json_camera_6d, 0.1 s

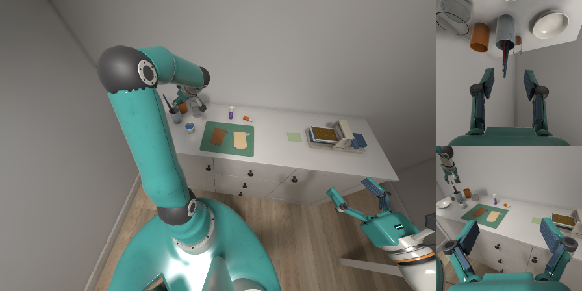R 343 102 386, -24 -73 64, 97 -21 11, 96. L -189 -218 711, -53 9 84, -59 68 -44, 50. Camera 691, 0 -55 -84
{"right": {"position": [0.343, 0.102, 0.386], "rotation": [-0.056, -0.649, -0.759, 0.970, -0.214, 0.112], "gripper": 0.096}, "left": {"position": [-0.189, -0.218, 0.711], "rotation": [0.609, 0.732, 0.305, -0.589, 0.675, -0.444], "gripper": 0.050}}

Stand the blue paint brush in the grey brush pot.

{"done": true}
